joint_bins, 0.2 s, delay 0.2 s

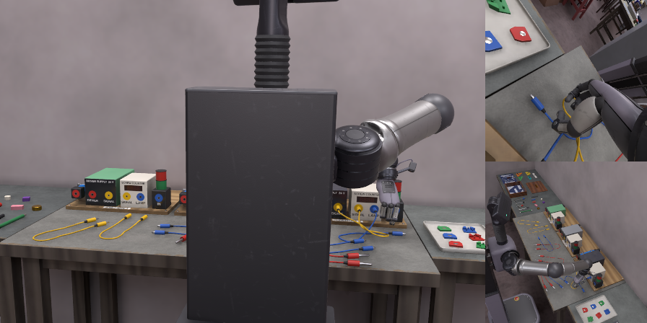R joints 115 44 38 78 122 84 12, 485 -299 48, 26 2 -97, -96 -9 -26, 12, tips 14 22 90, 14 56 92, 5 37 62, -8 34 55. Torso joints 707. Base. Camera -897 -89 469, 97 14 -19, 15 -99 1

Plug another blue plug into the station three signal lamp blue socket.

127 128 128 127 128 127 128 37 128 128 128 128 128 128 128 128 128 128 128 128 128 128 128 128
